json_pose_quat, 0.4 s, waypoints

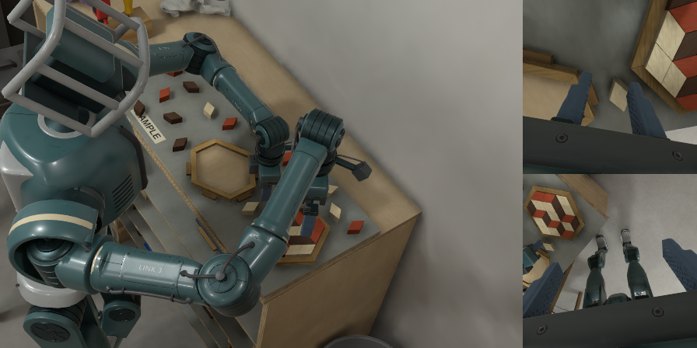R 476 -69 396, 0 0 -100, 0 -100 0, 110. L 418 215 73, 0 1 -100, 13 -99 -1, 40. Base. Camera 319 -927 1527, 5 63 -77, 100 3 8
{"right": {"position": [0.476, -0.069, 0.396], "rotation": [0.000, 1.000, 0.000, 0.000], "gripper": 0.110}, "left": {"position": [0.418, 0.215, 0.073], "rotation": [0.003, -0.998, -0.064, 0.002], "gripper": 0.040}, "base": [0.000, 0.000, 0.000]}

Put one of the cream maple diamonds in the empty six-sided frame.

{"left": {"position": [0.405, 0.202, 0.068]}}
